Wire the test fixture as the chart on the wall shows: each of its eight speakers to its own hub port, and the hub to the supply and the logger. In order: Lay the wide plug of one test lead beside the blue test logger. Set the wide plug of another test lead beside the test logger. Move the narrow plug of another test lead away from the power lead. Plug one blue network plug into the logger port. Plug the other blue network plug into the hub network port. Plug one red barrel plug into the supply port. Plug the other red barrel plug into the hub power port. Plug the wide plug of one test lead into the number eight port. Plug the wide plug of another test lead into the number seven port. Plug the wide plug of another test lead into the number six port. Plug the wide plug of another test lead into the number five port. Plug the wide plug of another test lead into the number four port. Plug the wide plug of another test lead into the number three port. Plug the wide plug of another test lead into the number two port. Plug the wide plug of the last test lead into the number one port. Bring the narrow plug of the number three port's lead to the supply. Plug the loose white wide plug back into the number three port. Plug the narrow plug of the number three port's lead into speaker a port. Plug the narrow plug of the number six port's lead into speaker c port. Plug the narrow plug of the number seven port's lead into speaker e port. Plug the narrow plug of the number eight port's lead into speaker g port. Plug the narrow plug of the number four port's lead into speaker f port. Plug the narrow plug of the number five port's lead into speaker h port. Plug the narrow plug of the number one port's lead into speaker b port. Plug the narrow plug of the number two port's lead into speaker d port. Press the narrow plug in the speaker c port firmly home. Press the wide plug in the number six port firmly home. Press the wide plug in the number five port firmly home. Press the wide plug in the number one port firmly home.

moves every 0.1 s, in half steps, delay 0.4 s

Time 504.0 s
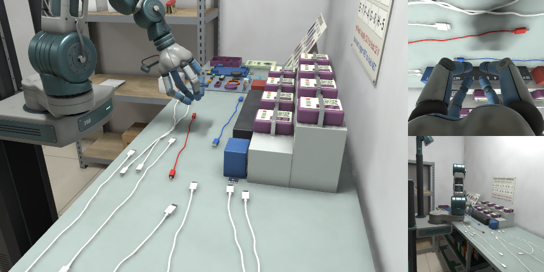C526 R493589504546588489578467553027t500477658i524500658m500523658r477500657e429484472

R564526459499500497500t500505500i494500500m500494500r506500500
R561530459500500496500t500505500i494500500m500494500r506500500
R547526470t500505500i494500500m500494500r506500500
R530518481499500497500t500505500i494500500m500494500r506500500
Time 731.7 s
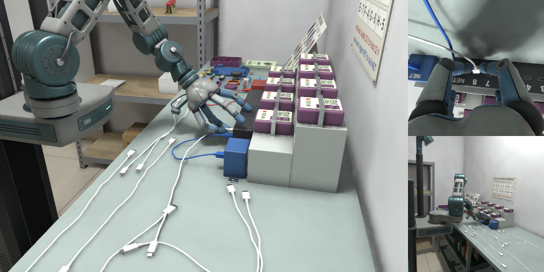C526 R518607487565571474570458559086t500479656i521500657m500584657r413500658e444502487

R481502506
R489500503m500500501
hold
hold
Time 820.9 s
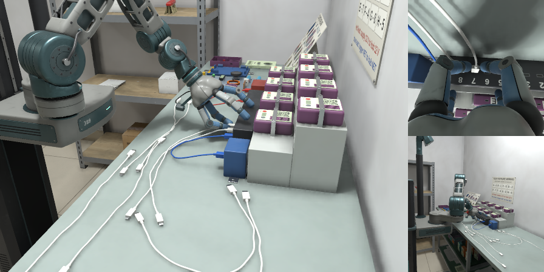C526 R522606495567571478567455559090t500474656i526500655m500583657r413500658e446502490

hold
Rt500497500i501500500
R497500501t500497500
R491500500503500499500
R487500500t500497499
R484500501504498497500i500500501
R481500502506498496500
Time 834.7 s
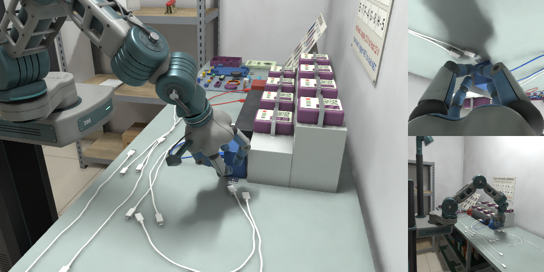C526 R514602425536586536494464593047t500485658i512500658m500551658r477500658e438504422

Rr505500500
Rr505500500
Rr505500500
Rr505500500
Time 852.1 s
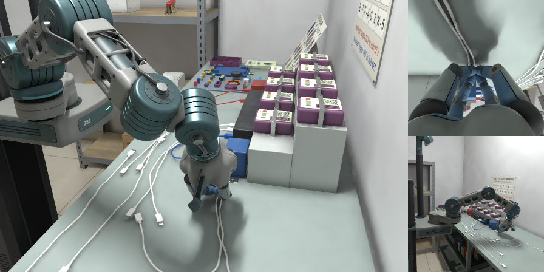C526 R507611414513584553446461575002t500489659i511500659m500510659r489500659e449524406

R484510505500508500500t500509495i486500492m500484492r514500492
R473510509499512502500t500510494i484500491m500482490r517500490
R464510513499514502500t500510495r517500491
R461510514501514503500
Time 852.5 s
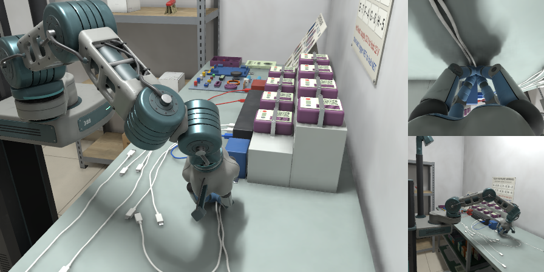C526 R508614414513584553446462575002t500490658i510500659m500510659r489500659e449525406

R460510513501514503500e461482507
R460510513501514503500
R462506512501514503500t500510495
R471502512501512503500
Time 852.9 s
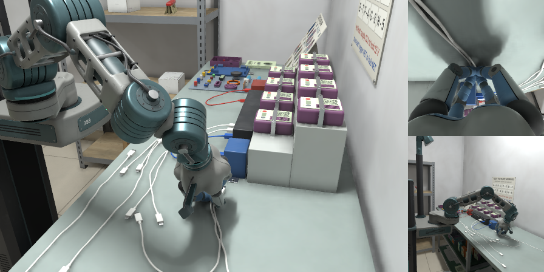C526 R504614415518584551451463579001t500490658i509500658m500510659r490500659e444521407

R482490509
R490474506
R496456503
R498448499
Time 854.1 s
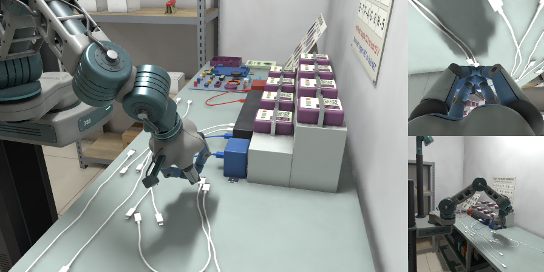C526 R494602418523584548462462584001t500490658i510500659m500510659r490500659e431507412

R513498514497502501500t500492499i507500498m500506498r494500498
R523498525492504503500t500487499i513500498m500514498r487500498
R531496536488504505500t500488500i513500499m500513499r487500499
R535494541487504507500i509500500r491500500
R534496540487506507500
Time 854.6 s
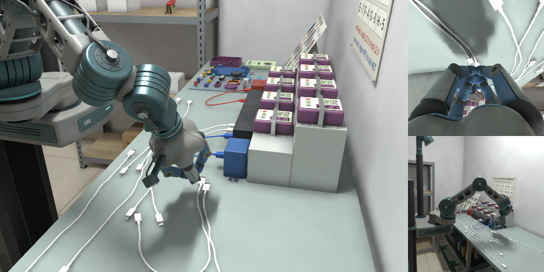C526 R495602418523584548462462584003t500489658i511500659m500511660r489500659e431507413

R527496532491504504500
R519496521494502504500i499500500m500499500r501500500
R511498510i499500500m500499500r501500500
hold
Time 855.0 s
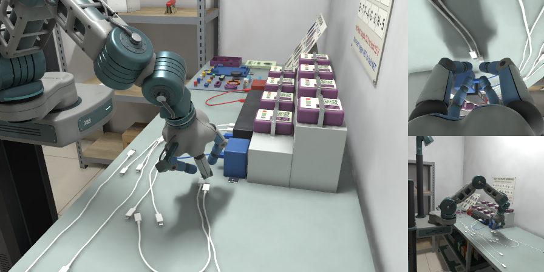C526 R502601426521589541466468588030t500476658i524500657m500524658r476500657e435503422

hold
hold
R497500501500496500500
R494502504500490500500
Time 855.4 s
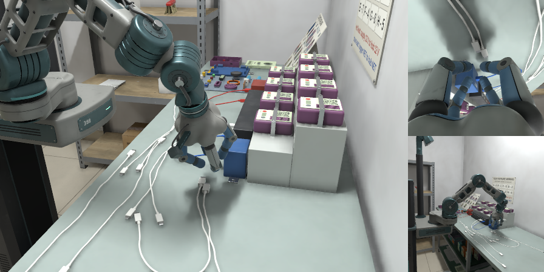C526 R505600429520591537469470590030t500475658i524500657m500524658r476500657e437502424

R488502505500480500500
R487502507500472500500
R485502508500468500500
R484502510500468500500
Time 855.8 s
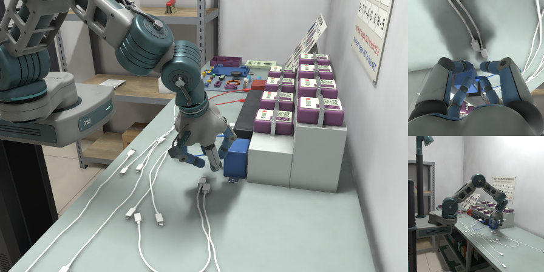C526 R504600430519591537467470589030t500475658i524500657m500524658r476500657e437502424

R487502507500476500500
R493502505500484500500
hold
hold
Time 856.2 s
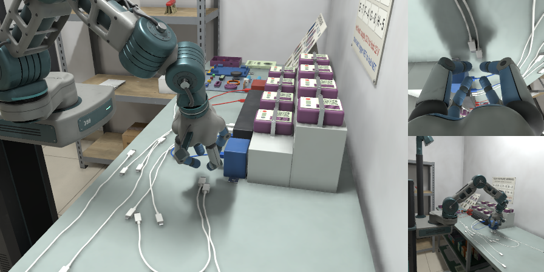C526 R501601431511591540449470581030t500475658i524500657m500524658r476500657e439504423

hold
R500506500
R500514500499498497500
R499526497498496495500
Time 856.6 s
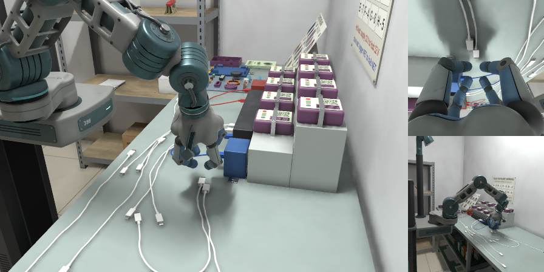C526 R500601432507591541441471575030t500475658i524500657m500524658r476500657e440505423

R499532497499496493500
R500536500
R500532500500500496500
R500526500
R498518499
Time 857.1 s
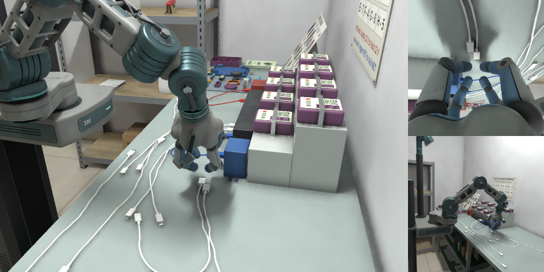C526 R500605432509591541439472574030t500475658i524500657m500524658r476500657e440506423

R500510500
R500506500
hold
hold
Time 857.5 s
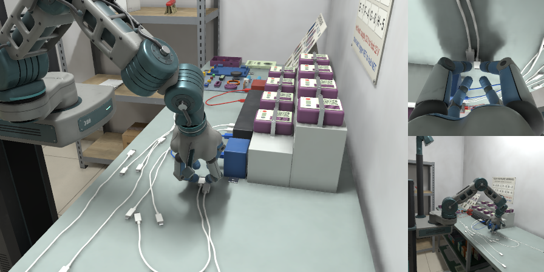C526 R500611432511590541438474574030t500475658i524500657m500524658r476500657e441508422

hold
Rt500502501i496500500m500495500r505500500
Rt500503501
Rt500503501i495500500m500495500r505500500
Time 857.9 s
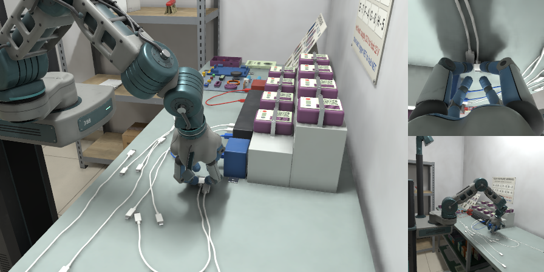C526 R500612432511591541438474574027t500478657i524500657m500524658r476500657e441509422

Rt500504501i495500500m500495500r505500500
Rt500504500i495500500m500495500r505500500
Rt500505500i495500500m500495500r505500500
Rt500501500i495500500m500495500r505500500
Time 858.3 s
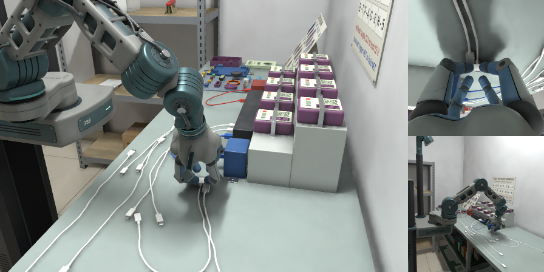C526 R500612432511591541438474574020t500481657i521500657m500520658r480500657e441509422

Ri499500500m500495500r505500500
Rm500495500r505500500
Rm500494500r506500500
Rm500494499r506500499
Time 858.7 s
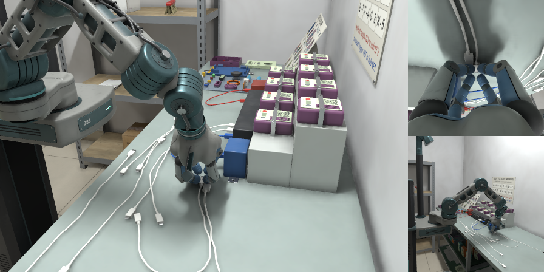C526 R500612432511591541438474574011t500484658i517500658m500514658r486500658e441509422

Rt500505498i494500497m500494496r505500496
Rt500508496i489500495m500490493r510500493
Rt500510495i486500493m500487491r513500491
Rr513500493
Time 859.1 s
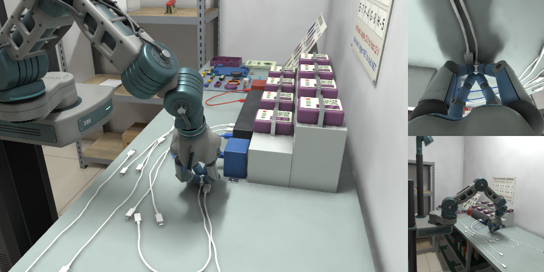C526 R500612432511591541438474574008t500484658i517500658m500511659r489500659e441509422

Rm500488493
hold
Rt500507497i489500495m500492496r508500496
Rt500505498i493500497m500495498r505500498
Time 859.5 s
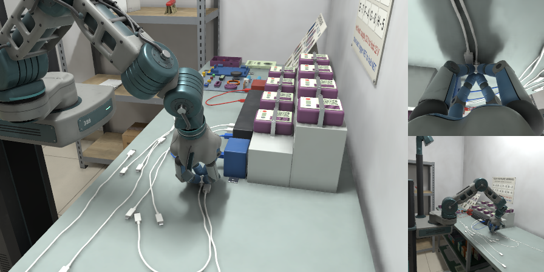C526 R500612432511591541438474574006t500484658i517500658m500509657r490500657e441509422

hold
R500498500m500494497
R500494500r506500497
R500484500
R501474503
R502464510499504502500
R502460521499512502500
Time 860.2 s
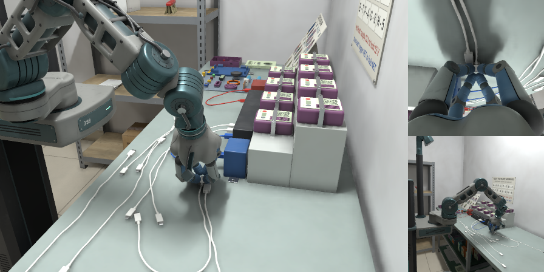C526 R500612432511591541438474574007t500484658i517500658m500510658r490500658e441509422

R506466541497522501500e476470533
R509474556496530503500e475468544
R511480566496534503500t500506497i491500496m500493496r507500496e480470548
R511484571495536504500i490500495m500491495r508500495
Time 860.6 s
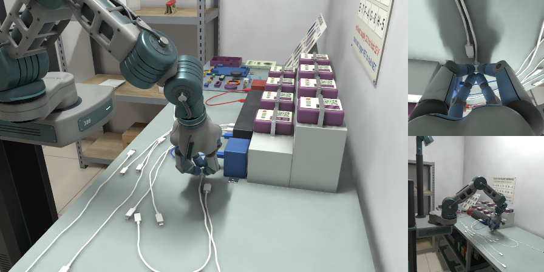C526 R500605434512591540441474577007t500484658i517500658m500510658r490500658e439504424

R511484571495538504500t500507497i488500495m500490495r509500495
R511484571495538504500t500508496i487500494m500489494r511500494
R511484571495538504500i486500493m500488494r512500494
R511484571495538504500t500508495i485500492m500488493r512500493
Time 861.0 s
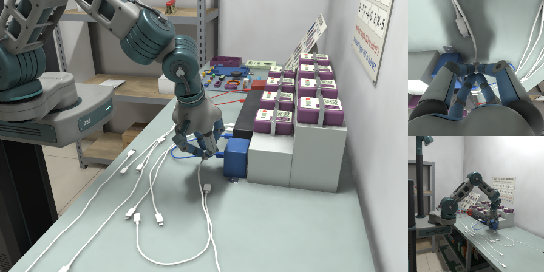C526 R503600447519592533462476589006t500485658i517500658m500510657r490500657e434498434

R513484572495538504500t500508496
R513484572497538505500
R513484572497538505500
R513484572497538505500
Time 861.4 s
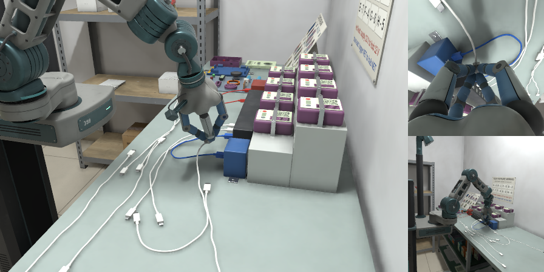C526 R505597462525594524490478597005t500486657i518500659m500510657r490500657e432492445

R512484573497538505500
R513484572497538505500
R513484572499538506500
R513484572499538506500
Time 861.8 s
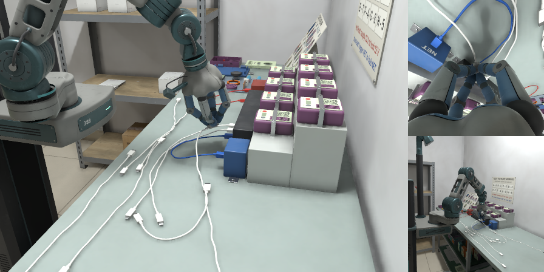C526 R508594477526595515518480596003t500487656i519500659m500509657r490500657e433490455

R513484572500538504500
R513484572500538504500
R513486567501538507500e526514542
R516486562501536507500
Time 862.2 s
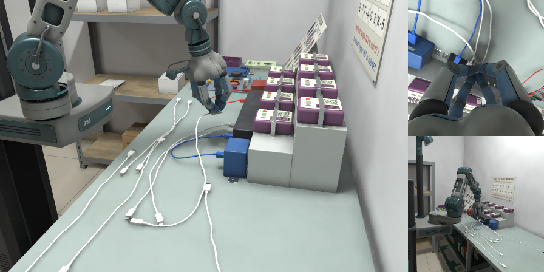C526 R510591490525596507542482589003t500487656i519500659m500509657r490500657e436489461

R523488539501534507500
R534494513501532507500
R544502480503528508500
R550510460503522508500t500505498i485500493m500490495r510500495
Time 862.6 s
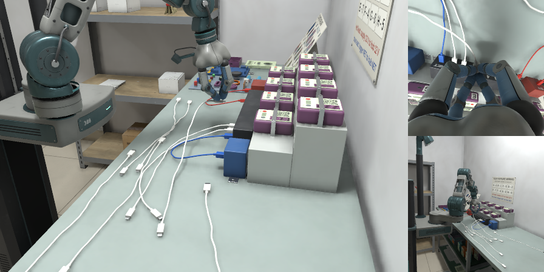C526 R513587505522598501566484573003t500487656i519500659m500509657r490500657e442491471

R547522461501514507500t500503499i489500495m500494497r506500497
R540530474501508503500t500502499i491500495m500495497r505500497
R527528487i491500496
R515522492r506500497
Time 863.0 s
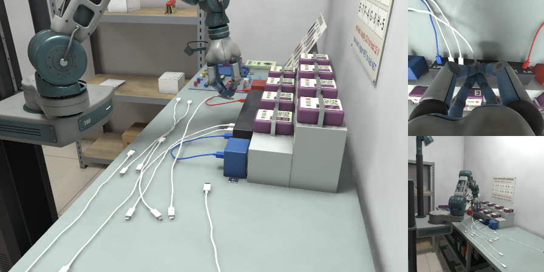C526 R520587505516599497582488557003t500487656i519500659m500509657r490500657e450494476

R508518497500500500500
R503514499
R500508500
R500506500i491500496m500494497
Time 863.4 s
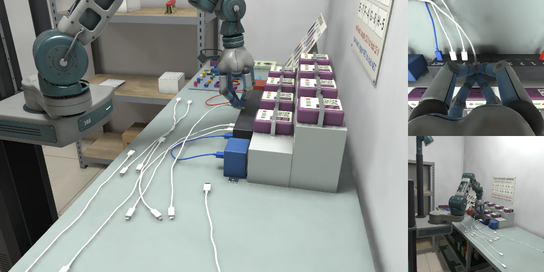C526 R528593500514599497585490552005t500486657i518500659m500510657r490500657e459499476

R500506500t500505498i489500495m500492496r508500496
Ri488500495m500491496r509500496
Rt500506497i487500494m500490495r510500495
Rt500507496i486500493m500489494r511500494
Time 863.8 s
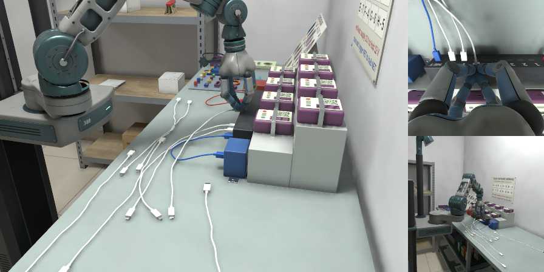C526 R528594500514599497585490552005t500486657i518500658m500510657r490500657e460500476

Rt500497500i502500500m500488494r512500494
hold
Rt500497500
Rt500497500i502500500
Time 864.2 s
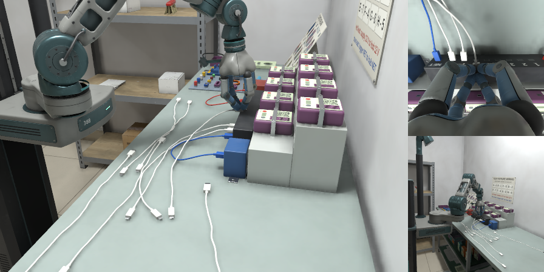C526 R528594500514599497585490552005t500486657i518500658m500510657r490500657e460500476

Rt500497500
Rt500497500i502500500
Rt500497500i502500500m500489494
Rt500496500i502500500
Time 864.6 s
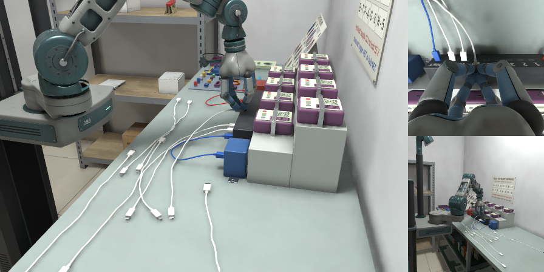C526 R529595500514599497585490552008t500482657i518500658m500509657r490500657e460500476

Rt500496500i502500500
Rt500495501i502500500
Rt500496501i502500500
Rt500497500i502500500
Ri502500500
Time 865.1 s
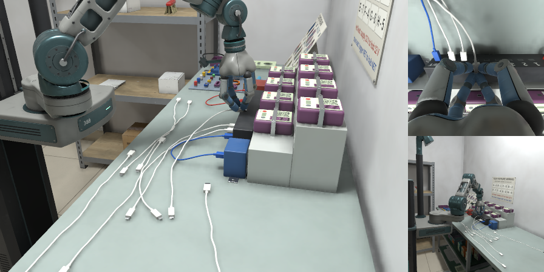C526 R529595500514599497585490552013t500477657i520500658m500509657r490500657e460500476

Ri502500500
R497504501498500495500t500499500i502500500
R496506500497500489500i502500500
R493506501494500481500i502500500
R493508501492500471500i502500500
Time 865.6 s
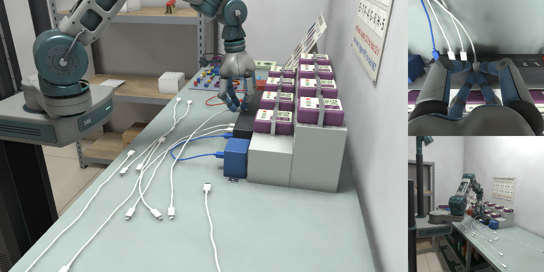C526 R529595500514599497585490552018t500472657i523500658m500509657r490500657e460500476

R490508502490500466500i502500500
R490510502490500466500i502500500
R493510501490500466500i502500500
R493510501491500469500i502500500e472510519
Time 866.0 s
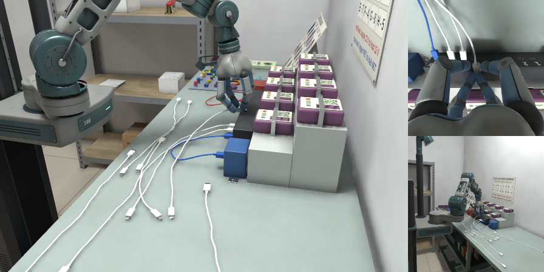C526 R528595500528596494583479552019t500471657i526500658m500509657r490500657e454498477

R496510500492500476500i502500500
R496508500495500484500i502500500
Ri502500500
R498506499498500499500i503500500
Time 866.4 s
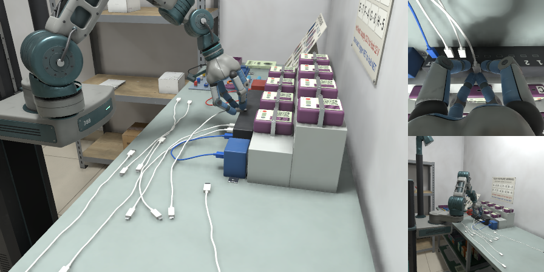C526 R527595501548587489576464554019t500471657i528500658m500509657r490500657e448496479

hold
Ri502500500
Rt500505500i495500500m500496500r504500500
Rm500497500
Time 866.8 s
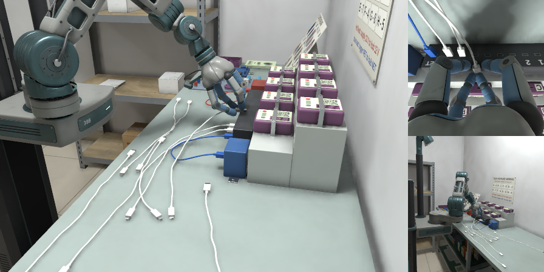C526 R527596501557581487572458555019t500471657i531500658m500509657r490500657e444498481

Rt500505500i494500500r504500500
Rt500505500i494500500m500499499
Rt500505500i494500500r503500498
Rt500500499i494500500
Rt500505497i492500496m500489494r513500493
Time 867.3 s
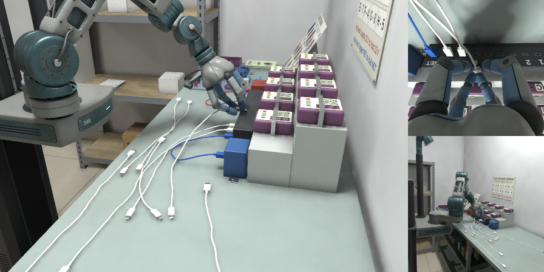C526 R527596501557581486572458555017t500475658i528500658m500511659r489500659e444498481

Rt500506497i491500495m500487494r514500493
R497504501i491500495m500486493r515500493
R495502502t500506497i490500495m500485492r516500492
R489500503t500507497i488500495m500484492r517500491
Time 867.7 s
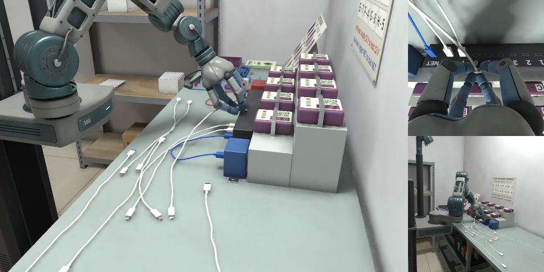C526 R527596501557581486572458555015t500478657i524500659m500512659r489500659e444498481

R483498503i487500494m500483491r518500490
R480494503t500508497i485500493m500482490r519500489
R478494504i484500492m500482489r520500488
R479494505t500509496i483500491m500481488r521500487
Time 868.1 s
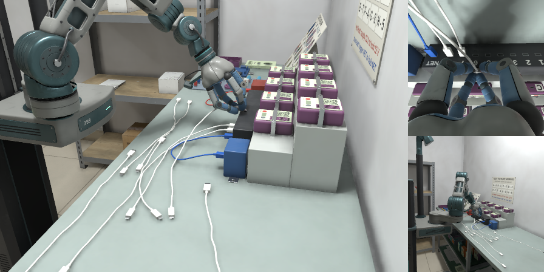C526 R527596501557581486572458555012t500480656i523500657m500511658r491500659e444497481

R485496503i482500491m500480488r522500486
R490498502t500510495i481500490m500479487r523500485
Ri480500490m500478486r524500485
Rt500511495i479500489m500477485r525500484
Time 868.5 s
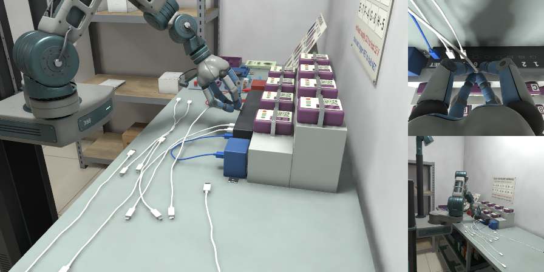C526 R523595502557581486572458555010t500481656i523500657m500510658r491500659e441496481

Rt500512494i477500488m500475484r526500483
hold
Rt500510495m500505500r495500500
hold
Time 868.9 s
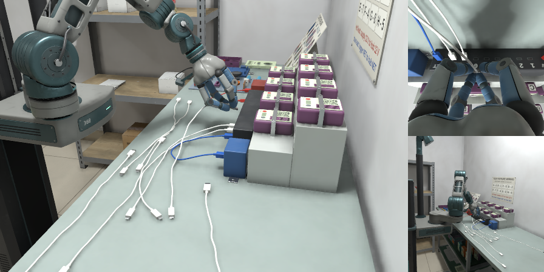C526 R521594502557581486573458555009t500481656i523500657m500509658r491500659e440495481

Rm500508502r494500500
Ri478500488m500513505r487500505
Rm500513504r487500504
Rm500513504r487500504
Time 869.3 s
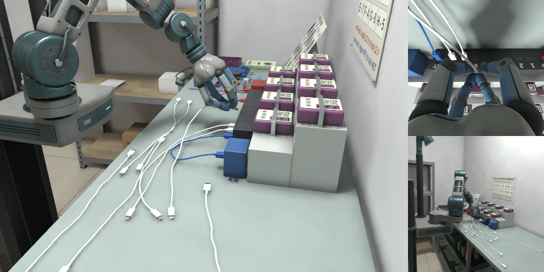C526 R521594502557581486573458555011t500481656i522500657m500512658r489500659e440495481

Rm500514503r486500503
Rm500514503r486500503
Rt500511495m500514502r486500502
Rm500514501r486500501
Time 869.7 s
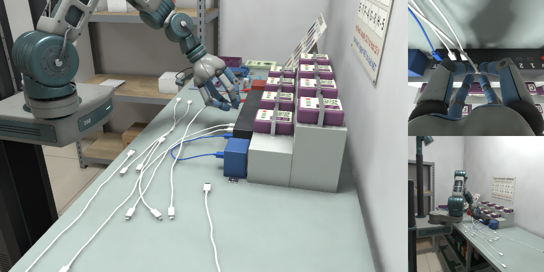C526 R521594502557581486573458555022t500482656i522500657m500523662r478500662e440495481

Rm500514501r486500501
hold
hold
R492502503
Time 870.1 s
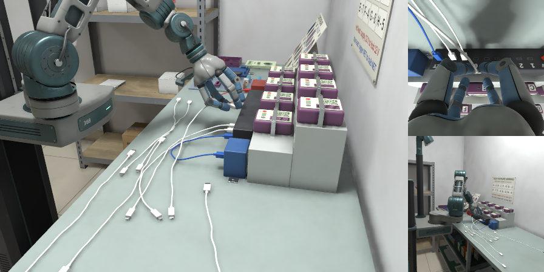C526 R521594502557581486573458555038t500482656i522500657m500539665r462500665e440495481

R481504506
R469512509498502495500
R462524508497504492500
R464538509497504489500
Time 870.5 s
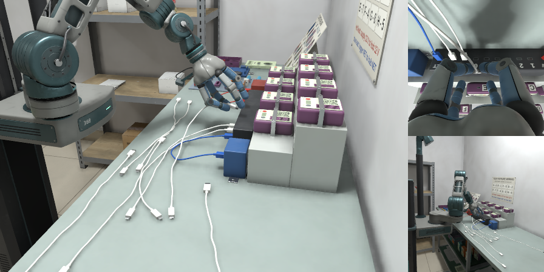C526 R521594502557581486573458555051t500482656i522500657m500552666r449500666e440495481

R470546505496506487500
R480540503497506487500
R487526503497504492500
hold
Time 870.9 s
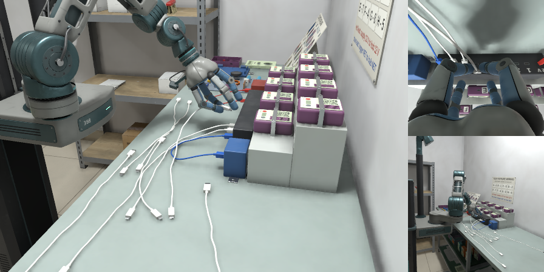C526 R515597504559579485572457554052t500482656i522500657m500553666r449500666e438496484

R497504501
R500500500501500498500
hold
hold
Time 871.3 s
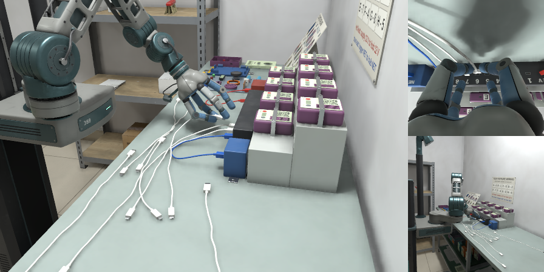C526 R510605504565574481570452553052t500482656i522500657m500553666r449500666e437501491

Rm500505498r495500498
Rr493500499
Rm500505498r492500499
Rm500505498r490500499
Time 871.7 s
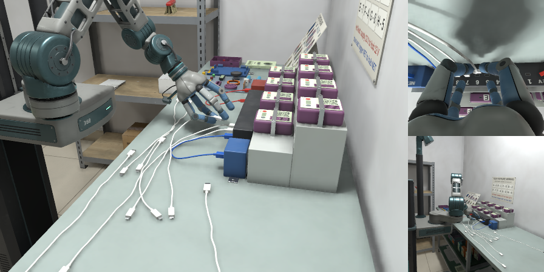C526 R510605504566573481570451552052t500482656i522500657m500553666r449500666e437501492

Rm500507498r491500498
Rm500508498r491500498
Rm500509498r491500498
hold
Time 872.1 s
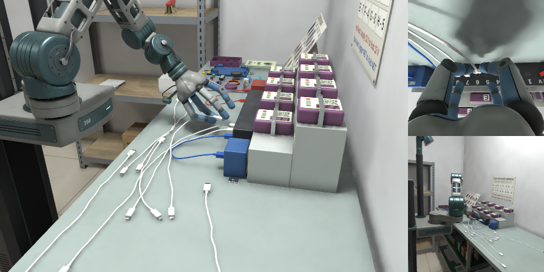C526 R510605504565573481570451552057t500482656i522500657m500558664r442500665e437501492

hold
R503492499501498503500t500497502i502500501m500510496r487500495
R504482500502498505500
R508466497502498510500m500506497r491500496
